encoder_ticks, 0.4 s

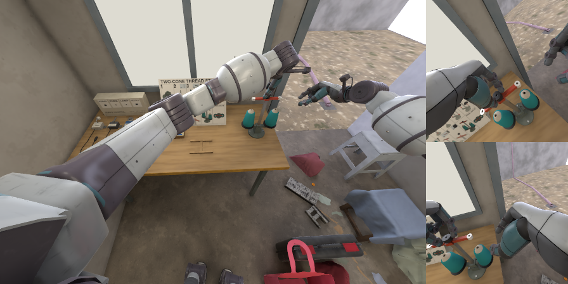R joints 66 53 -58 80 83 -38 40, 851 -300 282, 12 66 -74, 98 -17 0, 20, tips 21 30 153, 23 86 154, 8 54 93. L joints 77 5 -62 70 27 -85 56, 849 -129 293, 0 1 -100, -100 -7 0, 0, tips 5 -45 153, 39 -72 155, 9 -55 88. Torso joints 558. Base. Camera 116 15 752, 61 13 -78, 20 -98 0
2803,2650,1386,2963,2994,1611,2507,20,21,30,153,23,86,154,8,54,93,2919,2103,1346,2845,2356,1083,2690,0,5,-45,153,39,-72,155,9,-55,88,558,0,0,2048

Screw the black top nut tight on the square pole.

2803,2650,1386,2964,2994,1611,2509,21,22,30,153,23,86,154,8,55,92,2919,2103,1346,2846,2356,1083,2691,13,12,-34,153,34,-82,155,9,-55,87,558,0,0,2048
